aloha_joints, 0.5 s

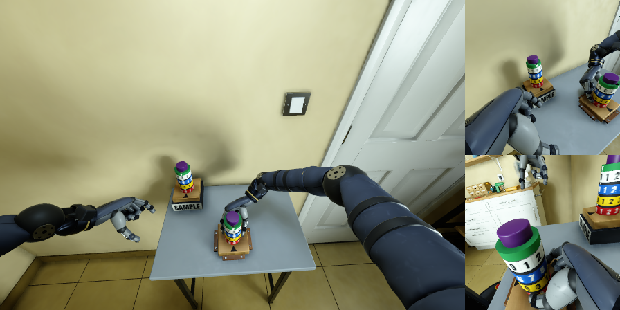R joints 76 12 -131 50 -4 67 115, 454 -25 44, -73 14 -67, 20 98 0, 34, tips 15 13 125, 15 80 126, 6 45 63, -10 42 56, -22 41 51. L joints 110 84 -135 125 81 -23 38, 423 241 185, -10 -49 -87, -98 21 0, 51, tips 15 -2 124, 15 -92 125, 6 -44 74, -10 -41 66, -21 -39 60. Torso joints 739. Base. Camera 135 -5 680, 76 -4 -64, -6 -100 0
[1.921, 1.470, -2.349, 2.190, 1.419, -0.395, 0.660, 0.53, 0.015, -0.002, 0.124, 0.015, -0.092, 0.125, 0.006, -0.044, 0.074, -0.010, -0.041, 0.066, -0.021, -0.039, 0.060, 1.324, 0.208, -2.289, 0.872, -0.072, 1.174, 2.003, 0.36, 0.015, 0.013, 0.125, 0.015, 0.080, 0.126, 0.006, 0.045, 0.063, -0.010, 0.042, 0.056, -0.022, 0.041, 0.051, 0.739, 0.000, 0.000, 0.000]

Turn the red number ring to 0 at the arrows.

[1.921, 1.472, -2.350, 2.187, 1.429, -0.394, 0.649, 0.53, 0.015, -0.001, 0.124, 0.015, -0.091, 0.125, 0.006, -0.044, 0.074, -0.010, -0.041, 0.066, -0.021, -0.039, 0.059, 1.301, 0.327, -2.170, 1.018, -0.157, 1.017, 2.095, 0.20, 0.014, 0.025, 0.123, 0.016, 0.068, 0.124, 0.006, 0.045, 0.063, -0.011, 0.042, 0.057, -0.021, 0.041, 0.052, 0.739, 0.000, 0.000, 0.000]
